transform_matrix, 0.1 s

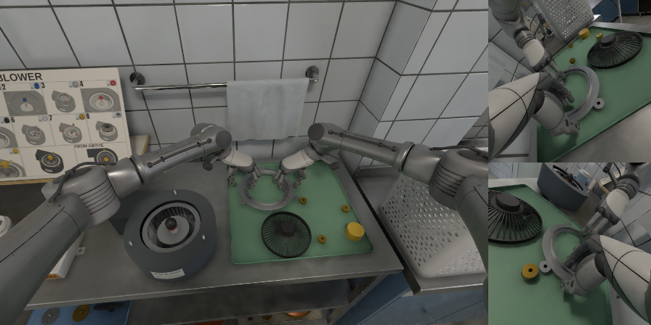R 675 -223 20, 0 0 -100, 3 100 0, 26, tips 15 29 134, 25 72 135, 7 72 135, -11 47 60. L 681 -53 40, 0 0 -100, 4 100 0, 41, tips 14 -22 135, 25 -79 135, 6 -79 135, -11 -43 71. Base. Camera 139 -9 662, 72 -7 -69, -9 -100 0
right matrix: -0.999 0.034 -0.002 0.675 0.034 0.999 -0.001 -0.223 0.002 -0.001 -1.000 0.020; gripper: 0.026; thumb: 0.015 0.029 0.134; index: 0.025 0.072 0.135; middle: 0.007 0.072 0.135; ring: -0.011 0.047 0.060
left matrix: -0.999 0.038 0.001 0.681 0.038 0.999 -0.001 -0.053 -0.001 -0.001 -1.000 0.040; gripper: 0.041; thumb: 0.014 -0.022 0.135; index: 0.025 -0.079 0.135; middle: 0.006 -0.079 0.135; ring: -0.011 -0.043 0.071
base: 0.000 0.000 0.000

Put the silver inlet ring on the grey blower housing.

right matrix: -0.999 0.034 -0.003 0.675 0.034 0.999 -0.001 -0.224 0.003 -0.001 -1.000 0.018; gripper: 0.011; thumb: 0.016 0.042 0.130; index: 0.025 0.064 0.133; middle: 0.007 0.065 0.133
left matrix: -0.999 0.038 0.001 0.682 0.038 0.999 -0.001 -0.053 -0.001 -0.001 -1.000 0.023
